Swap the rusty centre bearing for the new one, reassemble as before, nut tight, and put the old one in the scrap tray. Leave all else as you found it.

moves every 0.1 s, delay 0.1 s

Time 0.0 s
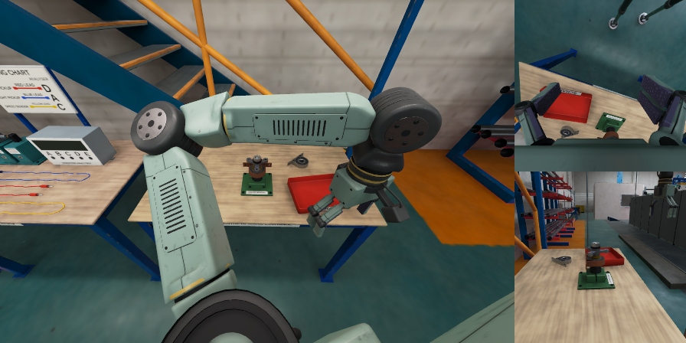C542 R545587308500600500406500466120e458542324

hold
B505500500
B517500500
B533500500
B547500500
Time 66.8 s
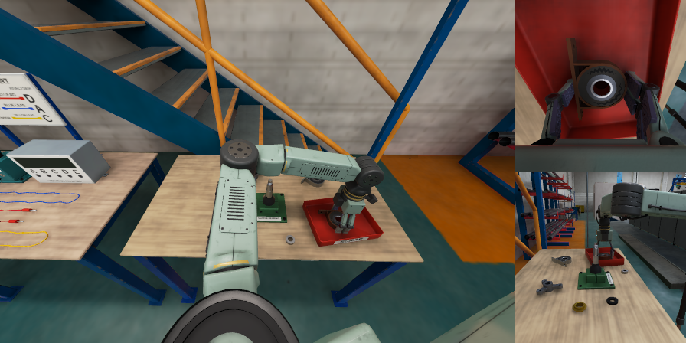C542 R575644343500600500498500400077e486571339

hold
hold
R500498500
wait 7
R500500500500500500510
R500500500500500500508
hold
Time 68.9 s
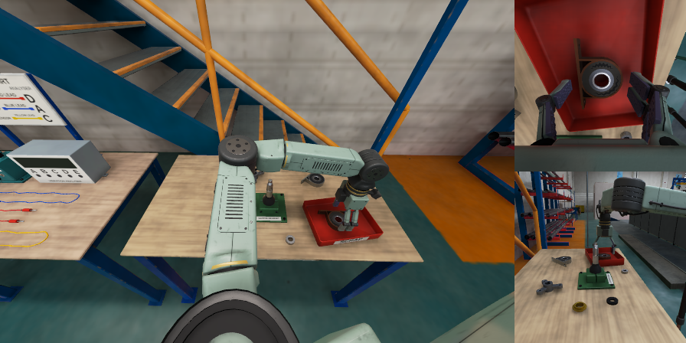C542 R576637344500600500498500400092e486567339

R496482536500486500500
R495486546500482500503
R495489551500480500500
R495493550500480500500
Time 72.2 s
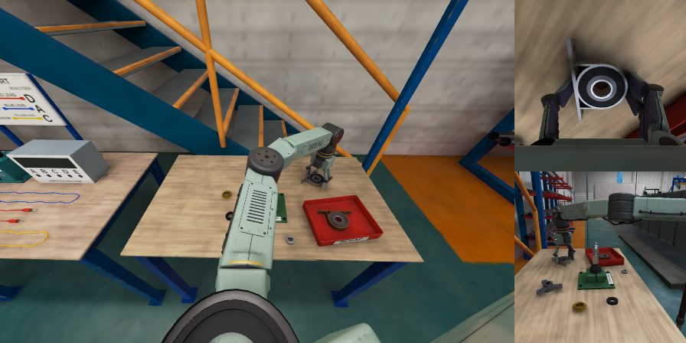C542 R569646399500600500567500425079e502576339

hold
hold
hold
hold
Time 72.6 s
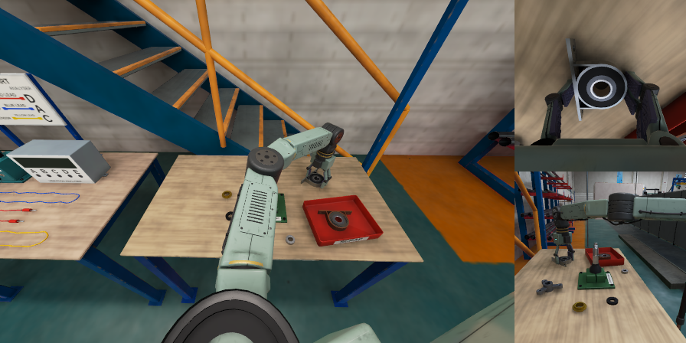C542 R569646399500600500567500425077e502576339

hold
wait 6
R499488500
R498474499
R496455497501502499500
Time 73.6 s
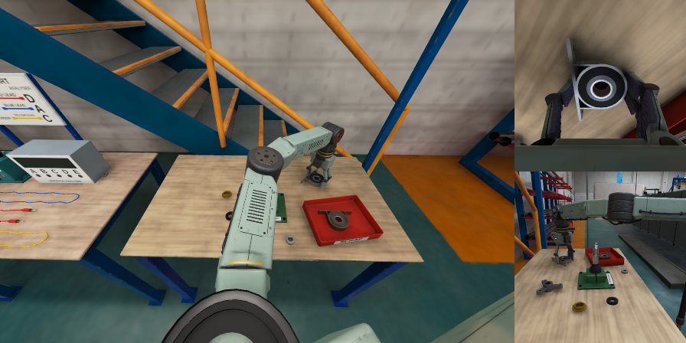C542 R568642399499600500567500425077e502574339

R492442494501504499500
R486441491500505500500
R480445487499507500500
R473451482500510500500
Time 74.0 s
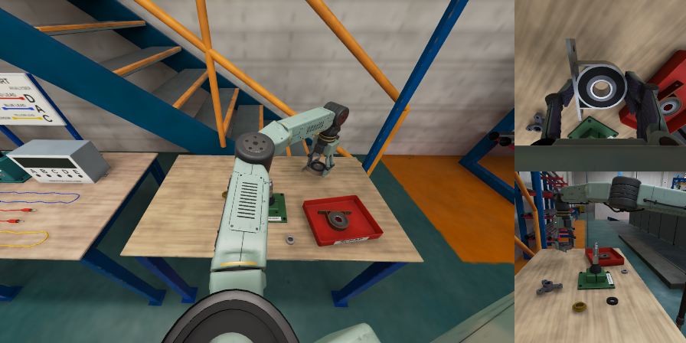C542 R564622396500600500562500422077e496565338

R467456479500512500500
R461463475500514500500
R457470473499516500500
R454477471499517501500
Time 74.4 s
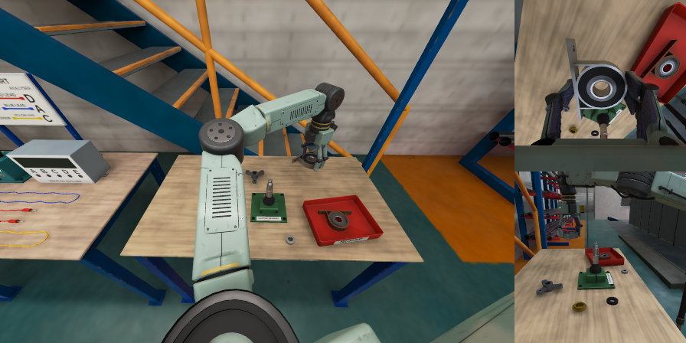C542 R550606387500600501547501412077e479555335

R453482470499517501500
R451488469499517500500
R452492469499517500500
R454497471499517500500
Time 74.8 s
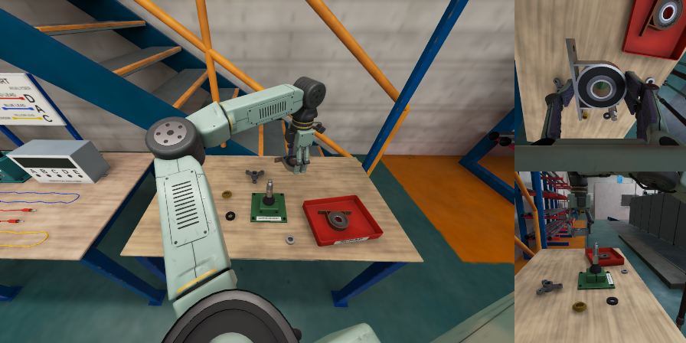C542 R530600375500600500524500403077e457551328

R461499475500515500500
R467501479500512500500
R474501483499510500500
R481501487499508500500
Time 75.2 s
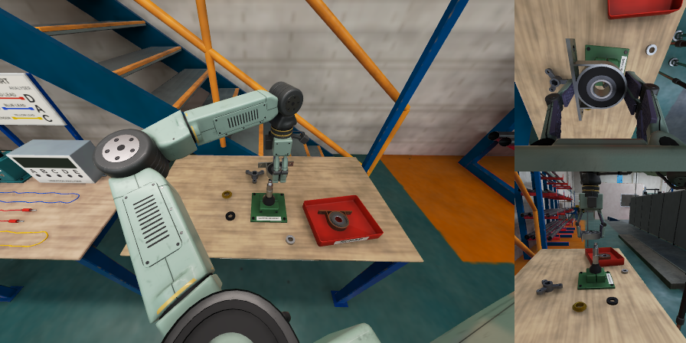C542 R513601364500600500502500400077e437553316

R488501492500505500500
R494499496
R498498499
hold
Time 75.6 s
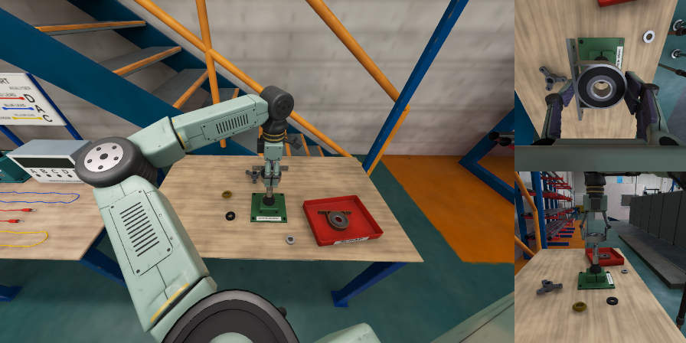C542 R510602362500600500498500400077e434554314

hold
R500508499
R500518499500501500500
R500524499
R500523499
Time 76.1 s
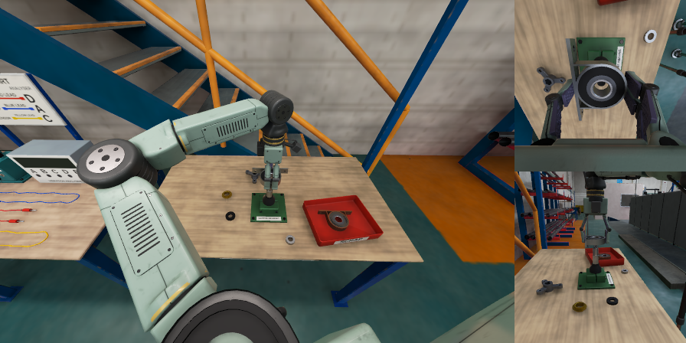C542 R510608362500600500497500400077e433557314

R500518499
R500513499
R500506500
hold
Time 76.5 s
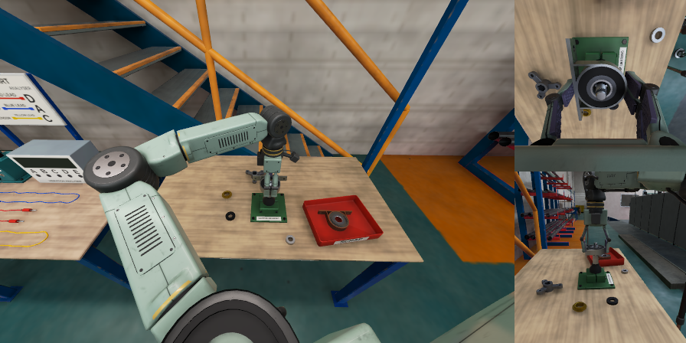C542 R510616361500600500497500400077e433560314

hold
hold
R500498500e500504501
R500500500e500504501
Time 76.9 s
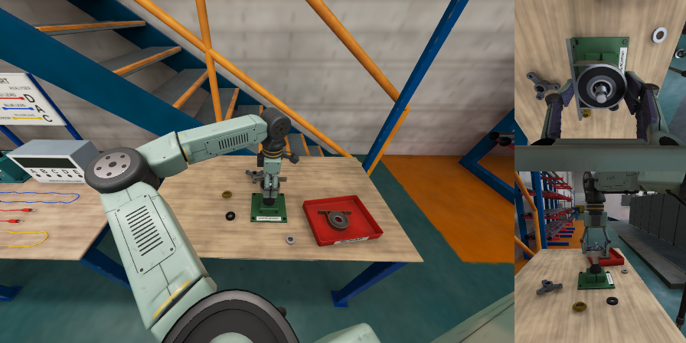C542 R510616361500600500497500400077e433561315

R500503500
R500504500
R500504500
R500504500
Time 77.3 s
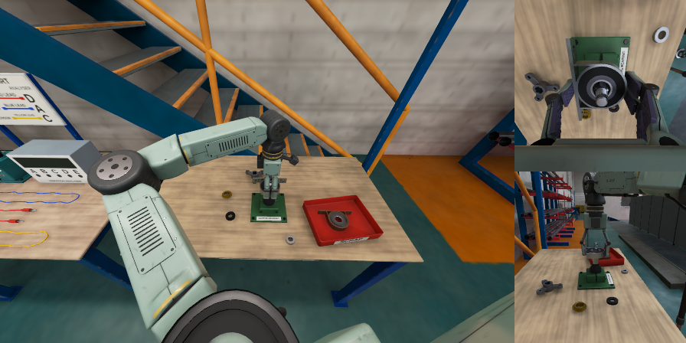C542 R510618362500600500497500400077e433562315

R500504499
R500504499
R500503500
R500505500
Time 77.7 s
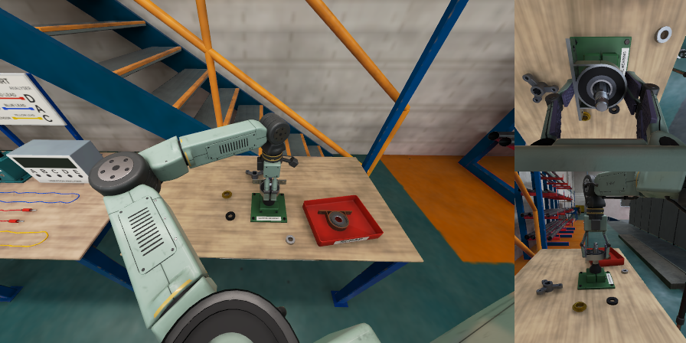C542 R510620362500600500497500400077e432563315

R500507500
R500508500
R500508500
R500507500
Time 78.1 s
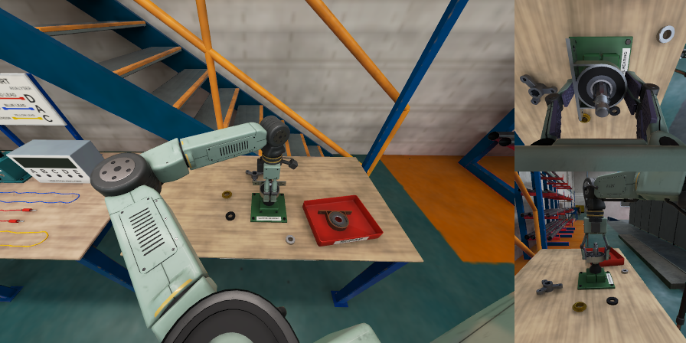C542 R510622362500600500497500400077e432564315

R500507500
R500507500
R500506500
R500506500
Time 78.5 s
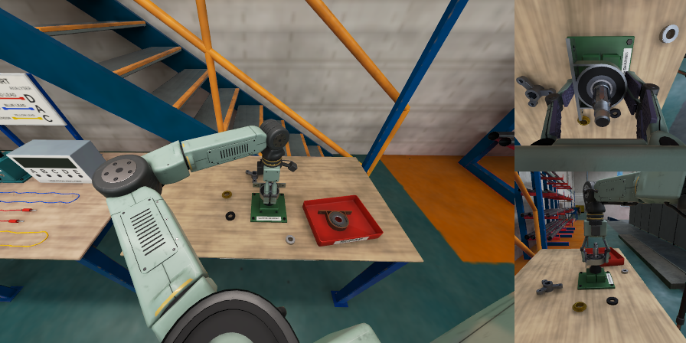C542 R510625362500600500497500400077e432565315

R500506500
R500507500
R500507500
R500510500
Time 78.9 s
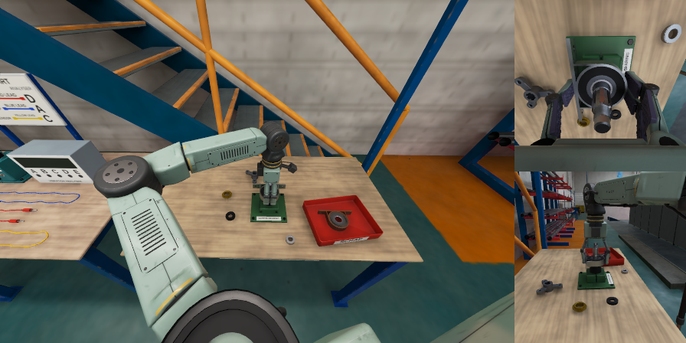C542 R510626362500600500497500400077e432566316

R500512500
R500499501
R500499500
hold
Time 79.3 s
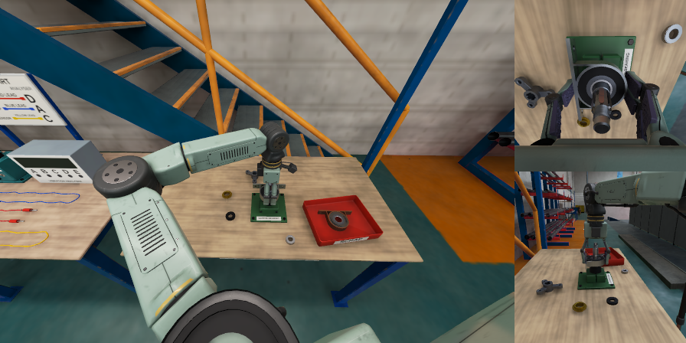C542 R510626361500600500497500400077e432566315

hold
hold
hold
R500498500
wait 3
R500500500500500500510
R500500500500500500508
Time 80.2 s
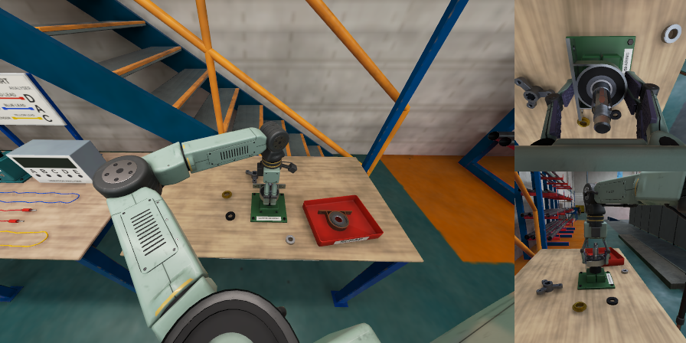C542 R510626361500600500497500400077e432566315

hold
hold
R500499500500500500507
R500491500
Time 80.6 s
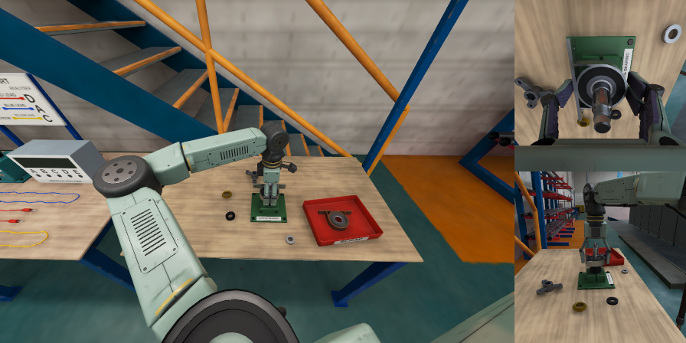C542 R510626362500600500497500400085e432566315

R500482500
R500475500
R500471500
R500468500
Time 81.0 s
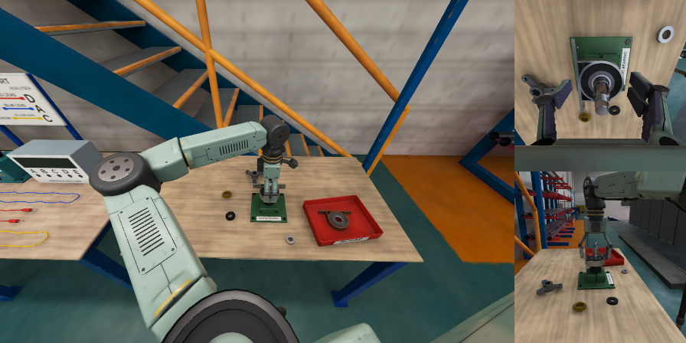C542 R510618362500600501497501400092e433561315

R500469500
R500472500
R499475500500500500496
R493480502
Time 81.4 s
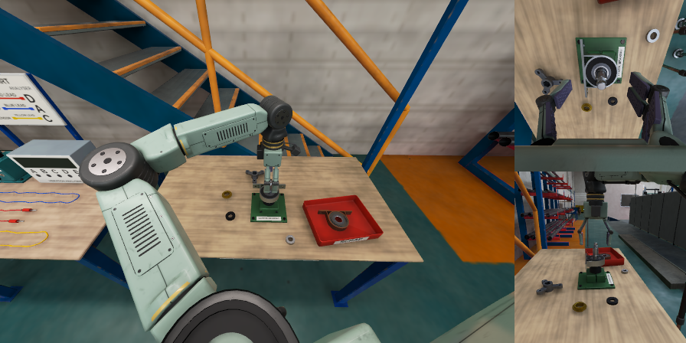C542 R510607362500600501497501400092e433556314

R484485506499500500488
R469494511
R458502515500500500485
R451510517
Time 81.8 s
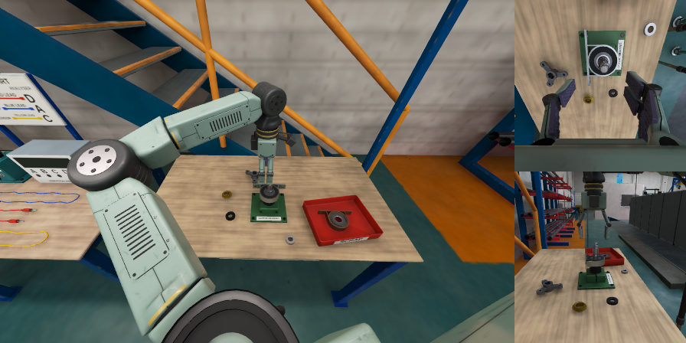C542 R503600364500600500497500400079e431554311

R452516516500500500487
R453522516
R455526516
R458531515
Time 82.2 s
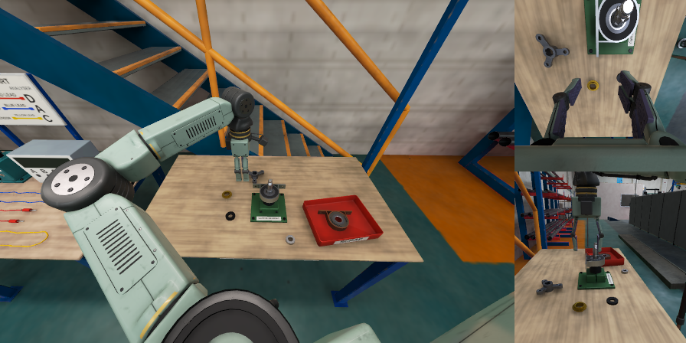C542 R483606371501600500497500400062e423560304

R463535512
R472536509
R480536507
R488532504
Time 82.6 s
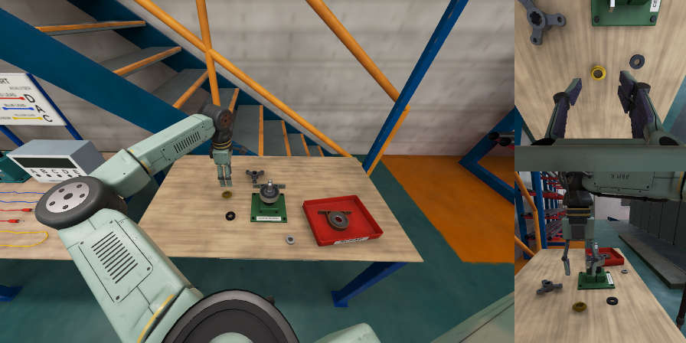C542 R467620376501600500497500400062e419568301

R494527502
R499520501
R500514500
R501507500
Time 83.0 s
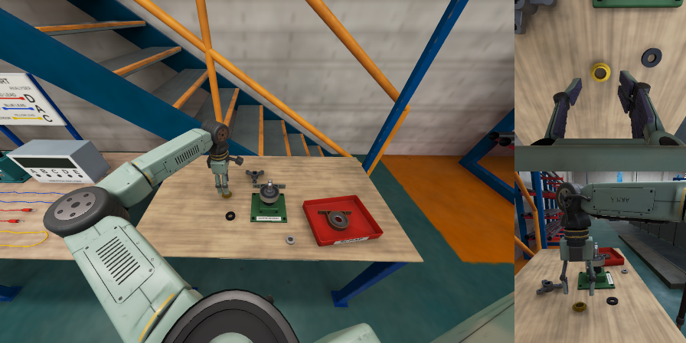C542 R464632377500600500497500400062e418573300

hold
hold
hold
hold
R500509500
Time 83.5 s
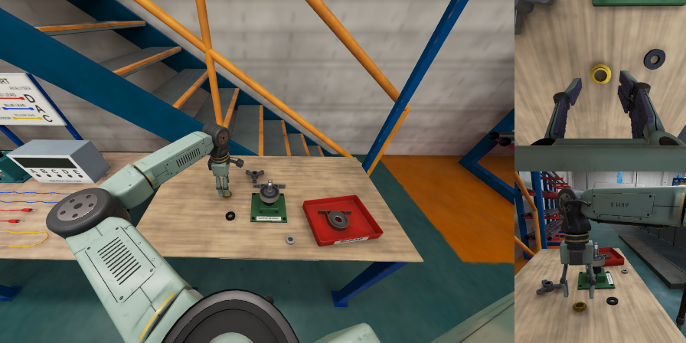C542 R464634377500600500497500400062e418574300

R500517499
R500522499
R499520500
R500516500
